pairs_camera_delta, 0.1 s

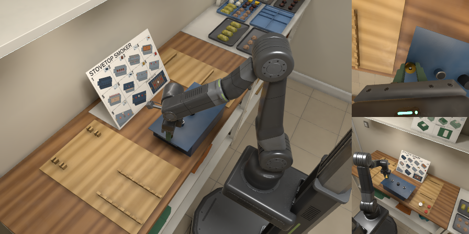R -26 72 1171, -7 65 75, 22 -72 65, 27. Base. Camera 1036, 7 -66 -75

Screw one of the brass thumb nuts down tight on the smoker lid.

position x=+0 y=+2 z=+2 rotation rx=-1.9 ry=+18.7 rz=+21.4 grip=-10 | base forward=+0 left=+0 turn_left=+0.0
